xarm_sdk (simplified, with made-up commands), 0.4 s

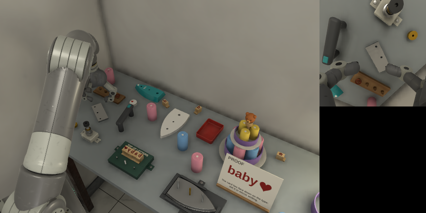R 446 480 118, -2 0 -100, -77 64 2, 49, tips 0 -37 159, 30 122 159, 0 35 161, -30 125 157. Base. Camera 141 -470 996, 39 60 -70, 80 -59 -5
arm.set_servo_cartesian([446.3, 479.9, 118.4, 179.1, -0.4, -129.6])
arm.set_gripper_position(275)
arm.move_thumb(0.0, -37.2, 159.3)
arm.move_index(30.3, 122.2, 159.2)
arm.move_middle(0.0, 35.3, 161.2)
arm.move_ring(-30.3, 124.6, 156.9)
base.move(0.0, 0.0, 0.0)

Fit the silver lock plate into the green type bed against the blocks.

arm.set_servo_cartesian([446.3, 510.9, 79.5, 179.6, 0.0, -98.1])
arm.set_gripper_position(279)
arm.move_thumb(0.0, -38.1, 159.5)
arm.move_index(30.3, 125.5, 156.0)
arm.move_middle(0.0, 35.6, 161.3)
arm.move_ring(-30.3, 124.9, 156.6)
